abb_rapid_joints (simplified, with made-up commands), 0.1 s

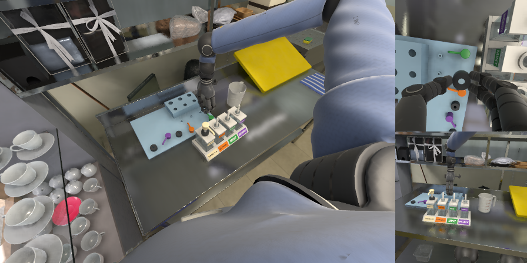R joints 105 49 -123 109 -66 2 -47, 714 -336 155, 1 1 -100, -97 -25 -2, 33, tips 0 -29 177, 15 26 178, -15 26 179. Torso joints 844. Head -24 53. Camera 125 -36 801, 55 -24 -80, -40 -92 0
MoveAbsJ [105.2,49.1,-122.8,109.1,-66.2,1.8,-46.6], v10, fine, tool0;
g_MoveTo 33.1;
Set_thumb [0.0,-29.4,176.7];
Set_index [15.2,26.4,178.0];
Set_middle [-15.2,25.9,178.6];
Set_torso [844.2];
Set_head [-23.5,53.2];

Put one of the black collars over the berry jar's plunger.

MoveAbsJ [108.9,53.2,-122.3,111.7,-69.9,3.8,-48.2], v300, fine, tool0;
g_MoveTo 17.9;
Set_thumb [0.0,-21.6,173.8];
Set_index [15.2,20.5,176.0];
Set_middle [-15.2,17.9,176.6];
